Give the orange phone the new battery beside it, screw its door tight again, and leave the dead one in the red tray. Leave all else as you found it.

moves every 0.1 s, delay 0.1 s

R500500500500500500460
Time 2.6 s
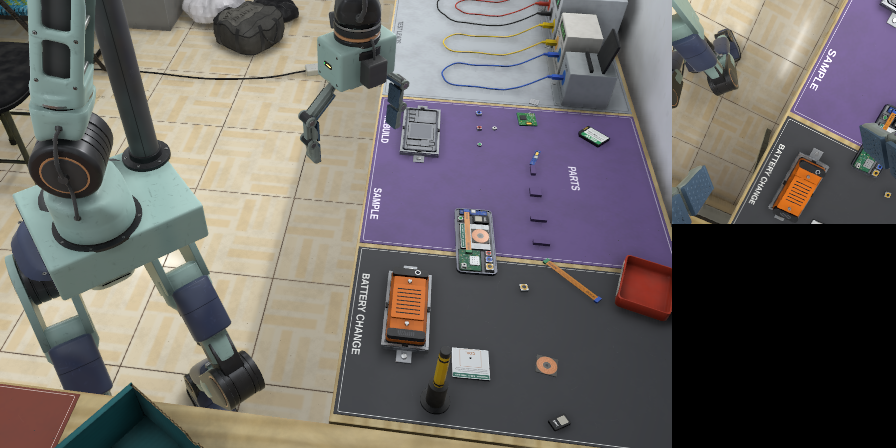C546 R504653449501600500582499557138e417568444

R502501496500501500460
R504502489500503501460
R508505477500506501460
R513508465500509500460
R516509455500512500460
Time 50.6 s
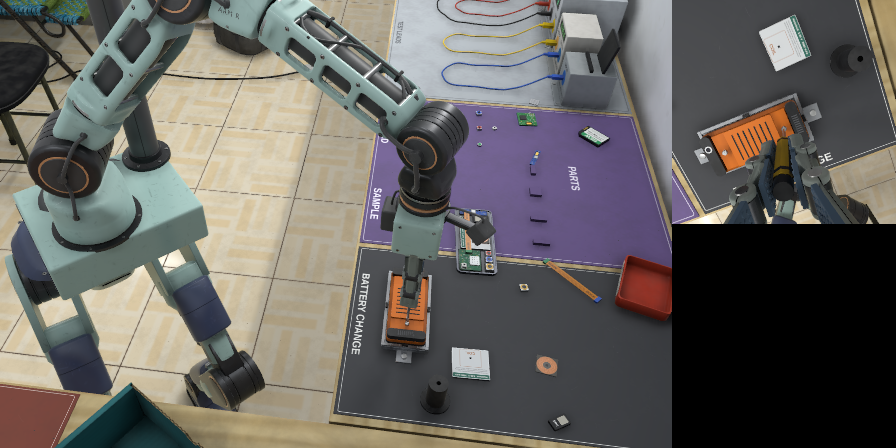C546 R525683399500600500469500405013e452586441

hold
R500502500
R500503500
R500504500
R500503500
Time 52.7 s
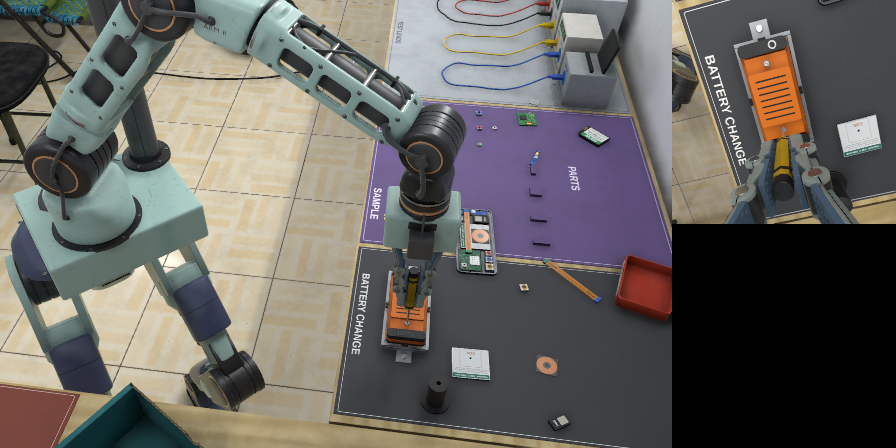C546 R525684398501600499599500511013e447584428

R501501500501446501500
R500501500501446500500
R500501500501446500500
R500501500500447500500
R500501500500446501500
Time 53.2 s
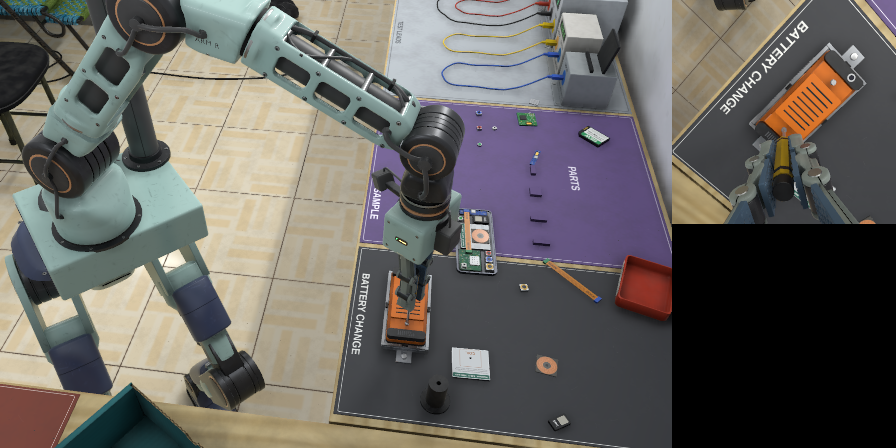C546 R525684399500600500544500590013e446584422

R500501500501445501500
R500501500501446501500
R500501500501447500500
R499501500500447500500
R499501500500446500500
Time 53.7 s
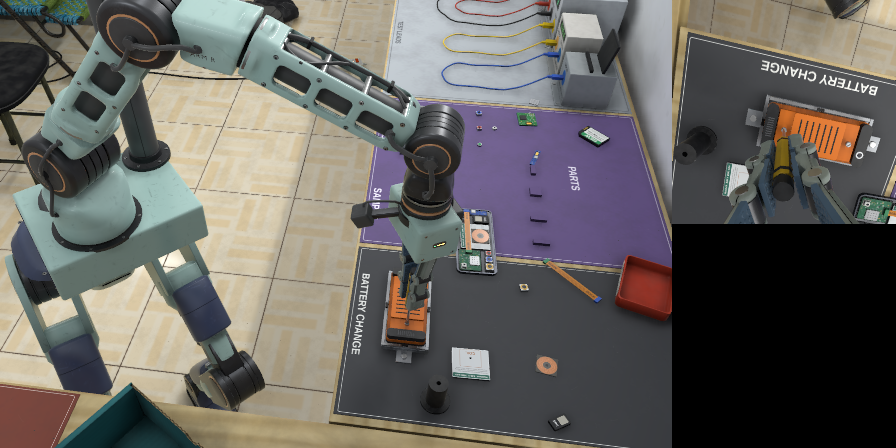C546 R525684399500600500456500590013e444585417

R500501500500445500500
R500501500501446501500
R500501500501446501500
R500501500501446500500
R499501500500447500500
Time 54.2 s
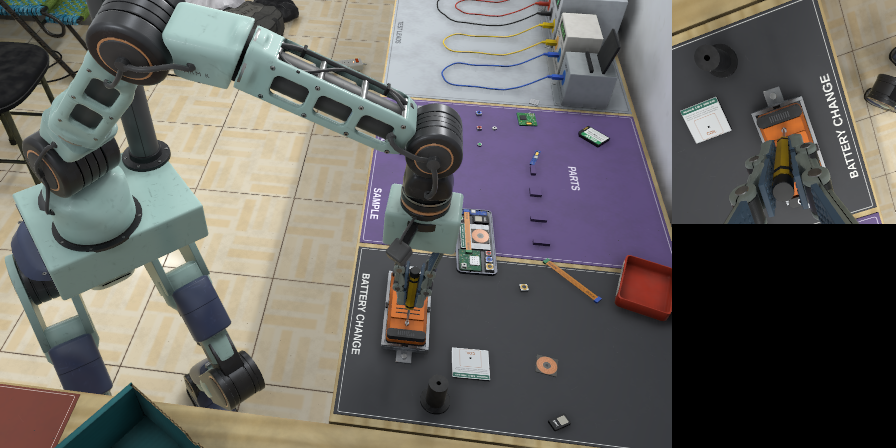C546 R525684399500600500400500500013e442587409

R499501500500446500500
R499500500501445500500
R500500500501447501500
R500500500500449501500
R500500500500459500500
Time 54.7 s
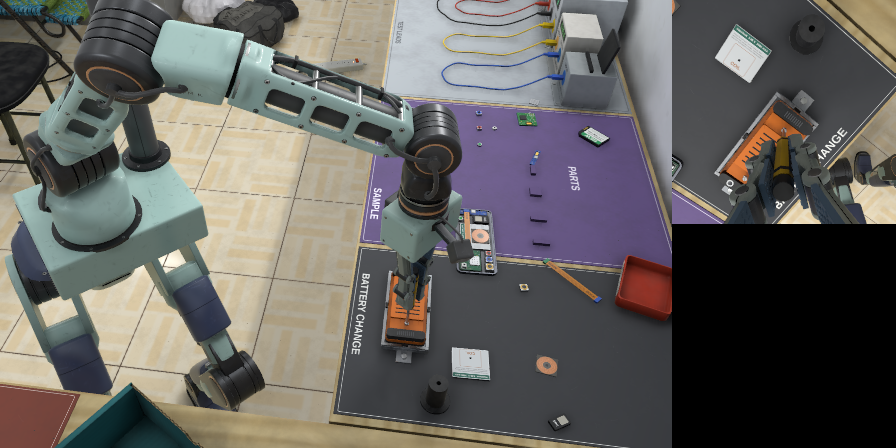C546 R525684399500600500438500422013e441589404

R500500499501472500500
R500500500501486500500
R500500500
hold
R500500500500500500500
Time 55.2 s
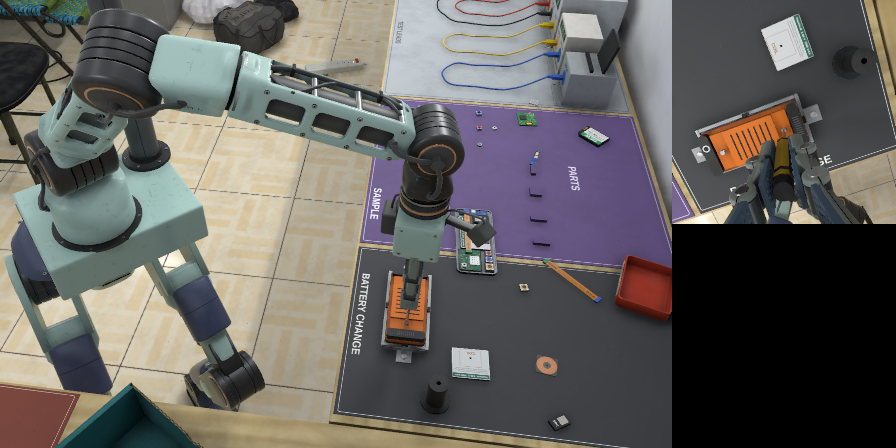C546 R525684399500600500478500402013e440590400

R500499500
R500497500500504500500
R500496500500511500500
R500497500500527500500
R500499501499542500500
R501500501499550500500
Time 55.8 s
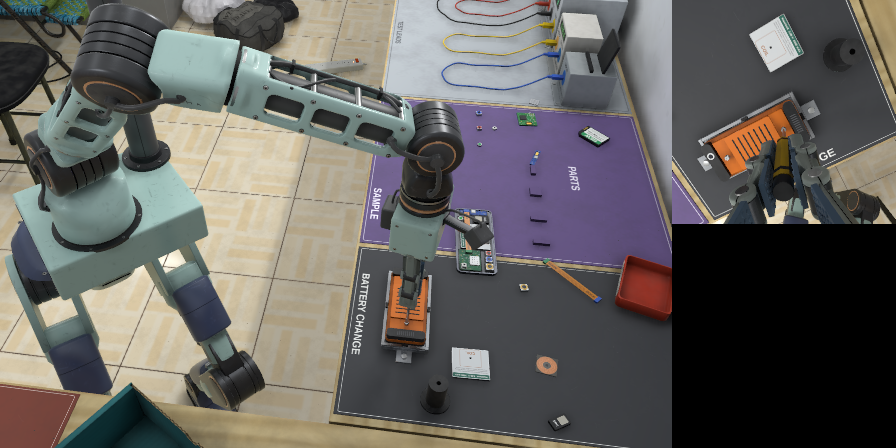C546 R525683399500600500459500409013e440589402

R501500501499553500500
R500499500500554500500
R500500500500556500500
R500500499499556500500
R501500500499556500500
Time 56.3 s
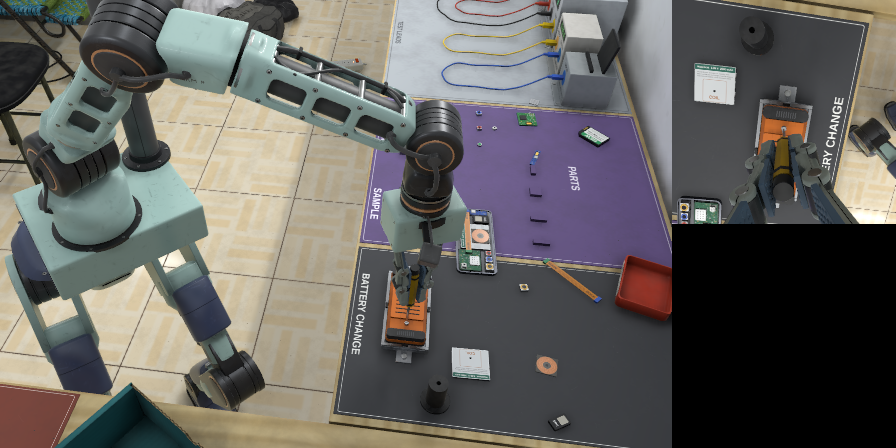C546 R525683399500600500400500494013e442586410

R500499500499554500500
R500500499499554500500
R501500500499556499500
R501500500500555499500
R500500500500555500500
